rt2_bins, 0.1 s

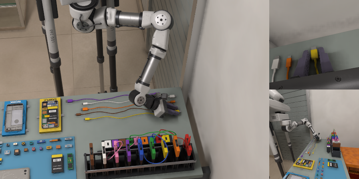R 647 321 17, 16 82 -54, 98 -19 0, 23. Base. Camera 1721 -283 1624, -60 22 -77, 31 95 3

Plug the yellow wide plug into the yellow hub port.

0 128 128 127 128 128 128 202 128 128 128
